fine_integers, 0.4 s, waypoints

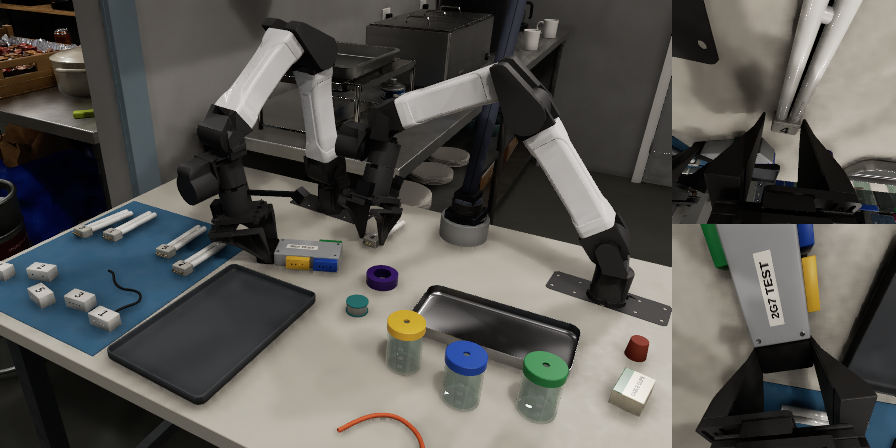R 308 -267 16, -8 16 -98, 88 47 0, 60. L 143 -136 14, 38 -1 -93, 0 100 -1, 45. Camera 1010 374 565, -73 -51 -46, -58 82 1
30769,-26676,1573,-15291,-25636,-1415,5961,14349,-13637,1430,3,27563,-167,4524

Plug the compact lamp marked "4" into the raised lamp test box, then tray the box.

30741,-26666,1595,-15286,-25623,-1397,4953,14347,-13680,1660,-19,27563,-162,2123
